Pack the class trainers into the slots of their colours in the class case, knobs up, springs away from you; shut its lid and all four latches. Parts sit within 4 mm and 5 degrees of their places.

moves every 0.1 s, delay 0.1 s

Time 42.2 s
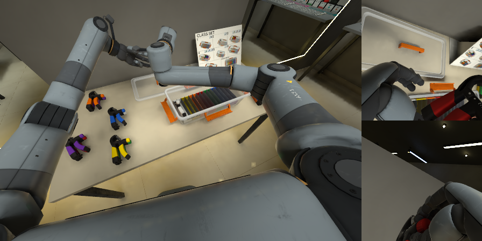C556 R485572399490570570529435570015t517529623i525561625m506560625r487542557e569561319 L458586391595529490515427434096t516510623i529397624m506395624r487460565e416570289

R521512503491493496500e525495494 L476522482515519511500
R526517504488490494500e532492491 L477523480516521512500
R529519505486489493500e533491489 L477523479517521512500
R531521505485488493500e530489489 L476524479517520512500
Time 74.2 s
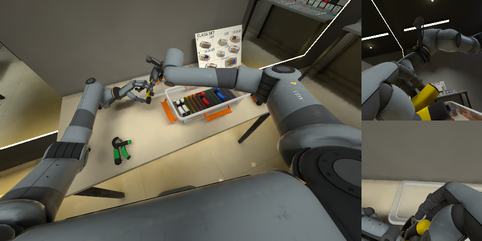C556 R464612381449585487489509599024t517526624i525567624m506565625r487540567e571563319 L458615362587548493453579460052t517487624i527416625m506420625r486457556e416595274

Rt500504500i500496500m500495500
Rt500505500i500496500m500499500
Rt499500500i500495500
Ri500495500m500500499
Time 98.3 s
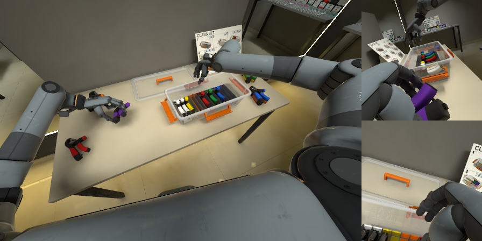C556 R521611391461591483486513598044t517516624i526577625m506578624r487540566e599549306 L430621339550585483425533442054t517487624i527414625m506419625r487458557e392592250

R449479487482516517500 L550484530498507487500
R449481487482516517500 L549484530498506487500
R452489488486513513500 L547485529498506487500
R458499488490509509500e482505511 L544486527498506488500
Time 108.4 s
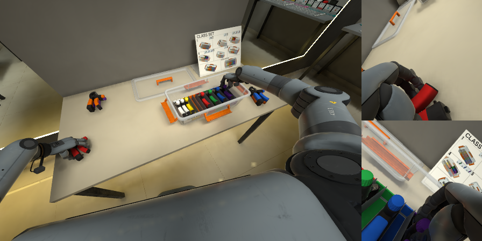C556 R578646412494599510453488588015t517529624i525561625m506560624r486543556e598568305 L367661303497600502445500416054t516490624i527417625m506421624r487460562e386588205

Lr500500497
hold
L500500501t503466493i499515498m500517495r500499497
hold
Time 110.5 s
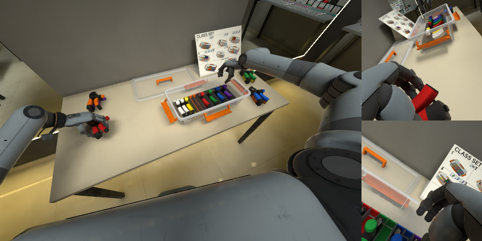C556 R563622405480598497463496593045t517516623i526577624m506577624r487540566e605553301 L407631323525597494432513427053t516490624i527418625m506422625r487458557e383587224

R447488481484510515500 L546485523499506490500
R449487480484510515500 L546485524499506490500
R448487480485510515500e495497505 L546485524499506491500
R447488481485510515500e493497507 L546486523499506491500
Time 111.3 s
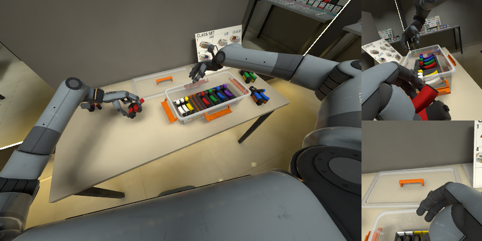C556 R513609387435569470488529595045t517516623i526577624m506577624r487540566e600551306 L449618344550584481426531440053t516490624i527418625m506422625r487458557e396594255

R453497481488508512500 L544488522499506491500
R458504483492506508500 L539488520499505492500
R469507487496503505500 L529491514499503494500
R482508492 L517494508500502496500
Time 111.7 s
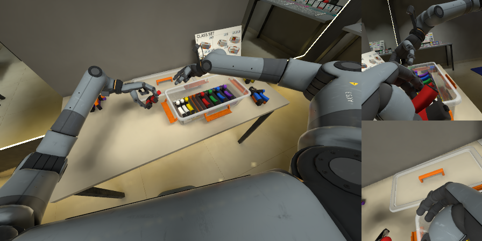C556 R493608379422553468492543590045t517516623i526577624m506577624r487540566e595554309 L468613353559577474425539446053t516490624i527418625m506422625r487458557e407594268

R491505495 L507496503
hold
L500499500
R500500500
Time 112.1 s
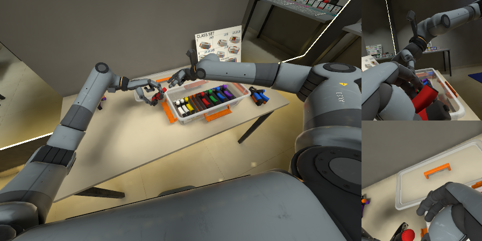C556 R489610378421552468492543590045t517516623i526577624m506577624r487540566e594555309 L471612355560575473426541447053t516490624i527418625m506422625r487458557e408594270

R499501500t500503500i500498500m500498500
R495503498500501499500t500505500i500496500m500495500
R489507495500502497500i500496500
R482510492t500504500i500496500m500495500
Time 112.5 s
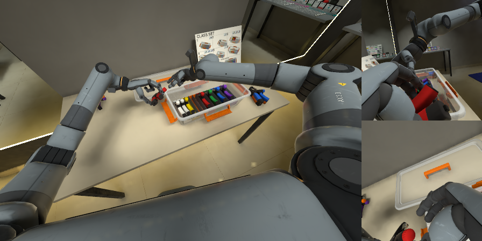C556 R488612377421553469493543590039t517519623i526575624m506574624r487540566e593555310 L471612355560575473426541447053t516490624i527418625m506422625r487458557e408594269

R478513491500501498500t500504500i500496500m500496500
R480513492i500496500m500496500
R484511494t500504500i500496500m500496500
R491507496t500504500i500496500m500496500
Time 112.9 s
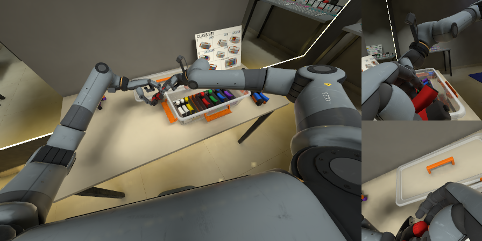C556 R479617374423556470496543590029t517523623i526570624m506569624r487540566e588559313 L471612355560575473426541447053t516490624i527418625m506422625r487458557e409594269

R497503498t500504500i500496500m500496500
Rt500504500i500496500m500496500
Rt500505500i500496500m500496500
Rt500505500i500496500m500501500
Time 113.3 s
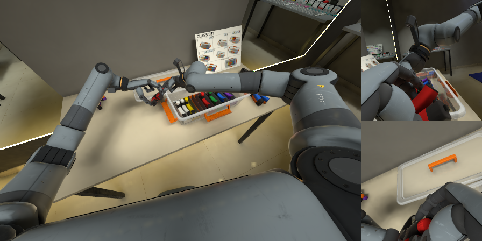C556 R478618373422555470496543590022t517527624i525565624m506565625r487540566e588560313 L471612355560575473426541447053t517490624i527418625m506423625r487458557e408594269

Rt500505500i500496500m500501500 L501499500
Rt500506499i500498500m500497499
Rt501518494i499492497m500490496r500500498
Rt503529488i499486494m500485494r500500497 Lt501466493i500514498r500499500
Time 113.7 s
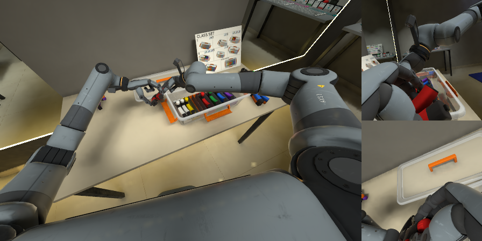C556 R478618373422555470496543590017t517530624i525563625m506564624r487540566e588560313 L471612355560575473426541447053t517490624i527418625m506423625r487458557e408594269

Rt504532486i499484494m500484493
Ri499484494m500484493r500500497
Rr500500497
Rr500500497 Lt500474496i500511499m500512497
R499499500m500483493r500500497 Lt500491500i500504500m500504499
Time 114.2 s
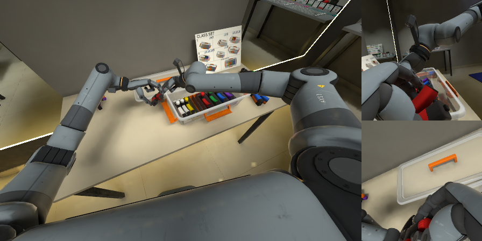C556 R478618373422555470496543590014t517532623i525562624m506563624r487540562e588560313 L471612355560575473426541447053t517490624i527418624m506423625r486457557e408594269

L500497500t500499500i500499500m500499500
R499498500r500501497 Lt501497500
R500497500 L500496500t501495500i500500499m500499500
R500497500501501500500 L496492501t501496500i500499500m500499500
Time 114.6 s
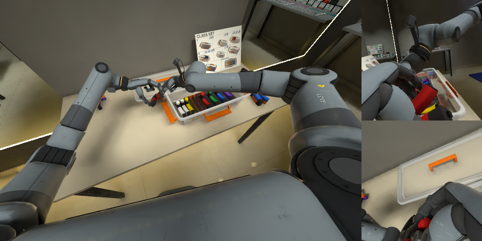C556 R478618373422555469495543590014t517532623i525562624m506564625r487541558e588560313 L471611355560575474426541447064t516498623i527415624m506421625r486457557e408594270

R501498500r500501499 L491486503t501498500i500496500m500493499r500501501
R506498503502499497500 L484480506500499501500t501502500i501490500m500485499r500501505
R513497508504496494500e500487502 L476477507499497502500t501502501m500489500r500503507
R527494517507492490500 L468482503498490506500t500501500i500497500r500502507
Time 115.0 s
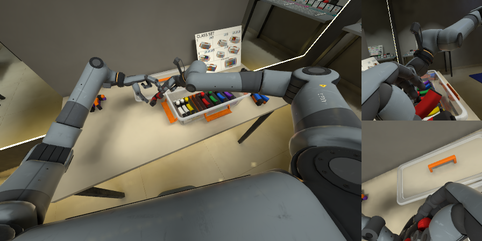C556 R480617374424558470495542591014t517532623i525562624m506564625r487542557e588557313 L465604357560576474426540446073t517499623i528407624m506410624r487458560e406590271

R540492524510489485500 L463490499498484510500i500502500r500501505
R546491527512486482500 L459496495497479513500t500499500i500503501
R548491528512485481500 L456499493497476515500e466489465
R550492529512485480500 L456501493497475516500r500500501
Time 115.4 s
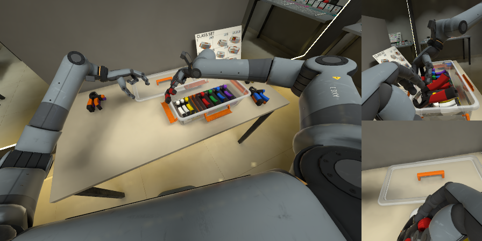C556 R498615385446578468487529595014t517532623i525562624m506564625r487542557e590550312 L448601357552584486438526426074t517499623i528407625m506407625r487460566e392586259

R550492529512485480500 L457502493496475516500
R550493528513485481500e500490500 L457502494496474517500
R549494527513486481500e500490500 L457502494497475517500
R548495525512487481500 L457501494497475516500
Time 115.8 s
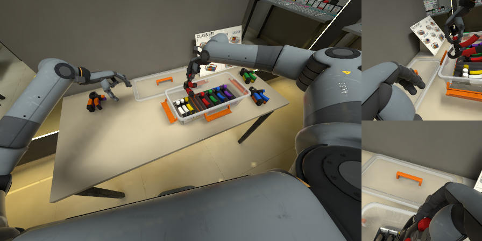C556 R521613397478595476472517594014t517532623i525562624m506564625r487542557e590546312 L428602354533595498467510406074t517499624i528408625m506407625r487460567e383579246

R543497521510487483500 L457502494496475516500
R534504510507491488500 L458503494496475516500
R523510499505495493500 L461502496497477515500
R513511493502497496500 L471501497498483511500
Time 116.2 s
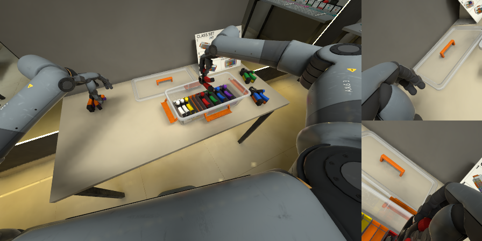C556 R539613404502599488460512591014t517532623i525562624m506564625r487542557e593546311 L409603352510600501503501400074t517499624i528408625m506407625r487460567e379574241

R506507493 L482500498498489507500
R500503496500500500500 L491501498499495504500
R499501499 L496501499
Rt503529488m500482492r500501500
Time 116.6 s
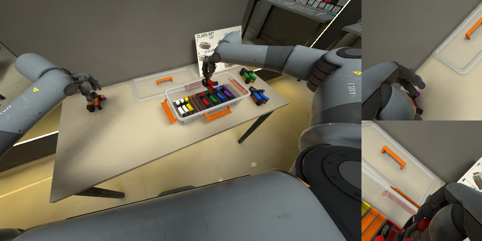C556 R542616403505599490459511590014t517532623i525562624m506564625r487542557e594546310 L401603351500600500518500402074t517499624i528408625m506407625r487460567e379573241

hold
hold
hold
R501499499 L501500500
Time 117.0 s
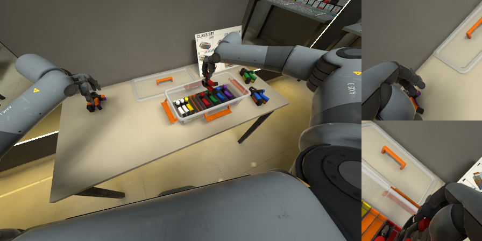C556 R542616403505599489459512590014t517532623i525562624m506563625r486543557e594546310 L401603351500600500517500402074t517499624i528408625m506407625r487460567e379573241

L501500499
hold
hold
hold
R500505499500499500500
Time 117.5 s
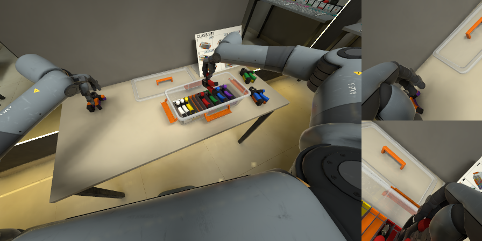C556 R542616402505599489459512590014t517532623i525562624m506563625r486543557e594546310 L401603351500600500517500402074t517499624i528408625m506407625r487460567e379573241

R501512498501498500500
R503520496502498501500
R503525495503498502500e505507497
R503528494504499502500
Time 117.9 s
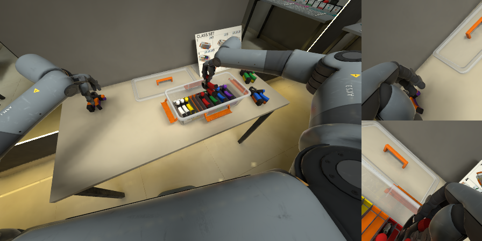C556 R543623401504600492456509589014t517532623i525562624m506563625r486543557e596549309 L401603351500600500517500402074t517499624i528408625m506407625r487460567e379573241

R503528494504500502500
R502528493504500502500
R501526494506499502500
R501522494507499503500
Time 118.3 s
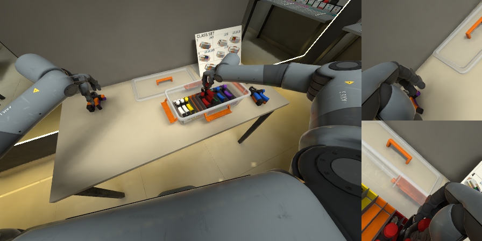C556 R544635399501600499455502589014t517532623i525562624m506563625r486543557e598555306 L401603351500600500517500402074t517499624i528408625m506407625r487460567e379573241

R502520494507498504500
R501517494507496504500
R501515494506495503500
R501511496504497502500
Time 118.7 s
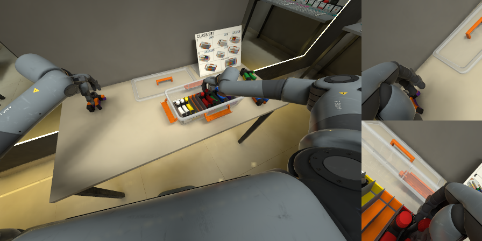C556 R544644397496600509452490587014t517532623i525562624m506563625r486543557e602561303 L401603351500600500517500402074t517499624i528408625m506407625r487460567e379573241

R500507498
R499505499500499500500 L499500499
hold
hold
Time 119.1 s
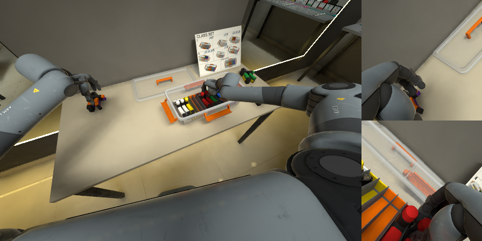C556 R544646397495599512450487586014t518532623i525562624m506563625r486543557e602563303 L401603351500600500517500402074t517499624i528408625m506407625r487460567e379573241

hold
R500504500500500500500t501516495i499492498m500491496
Rt499500500i500499500m500499500
Rt500499500i500501500m500501500
Rt500499500i500501500m500501500
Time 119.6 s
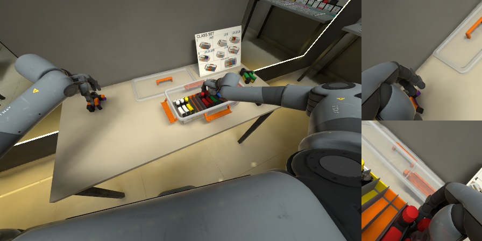C556 R544646397495599512450487586017t518530623i525563625m506564625r486543557e602563302 L401603351500600500517500402074t517499624i528408625m506407625r487460567e379573241

R500504499t500498500i500502500m500502500
R500502499t500497500i500503500m500503500
R501495499t500490500i501509500m500509500r500499504
R502486498t500484500i501513500m500512499r500499505 L501500501
R502470497t500489500i501509500r500499505
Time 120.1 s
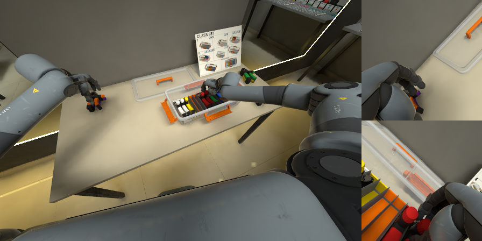C556 R544643396495599512450487585035t517521623i526572625m506573625r487542560e603561301 L401603351500600500517500402074t517499624i528408625m506407625r487460567e379573240

R502460496t499495500m500504500r500499505e508471497
R502460498t499500500i500501500r500499504
R501468499r500499504
R500482499t500501500
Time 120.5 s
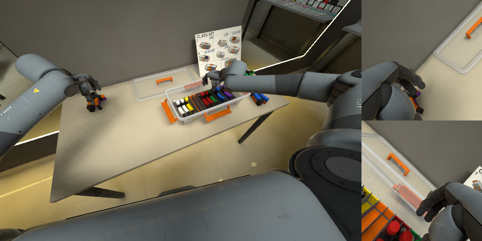C556 R545627396495599512450487586044t517516623i526577625m506577625r487541566e607550300 L401603351500600500517500402074t517499624i528408625m506407625r487460567e379573241

hold
hold
hold
R500500500 B501500500
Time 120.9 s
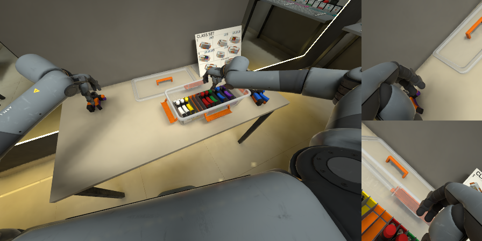C556 R545625395495599512450487585044t517516623i526577625m506577625r487540567e607549299 L401603351500600500517500402074t517499624i528408625m506407625r487460567e379573241

B508500496
B521500490
B536500483
B547499479
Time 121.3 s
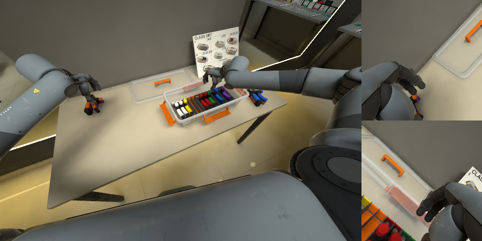C556 R545625396495599513450487585044t517516623i526577625m506577625r487540567e606549301 L401603351500600501517501402074t517499624i528408625m506407625r487460567e379573243

B553499476
R501502502 L500501503 B555499475
B551499477
B543499479
